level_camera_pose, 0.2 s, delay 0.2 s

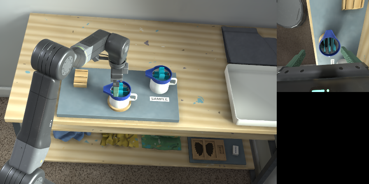R 17 1306 1057, 0 100 0, -2 0 100, 110. Base. Camera 1512, 7 79 61, 100 -9 0
R504827514500600500498500600110 B500500500

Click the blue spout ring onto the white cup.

R502824510500600500498500600110
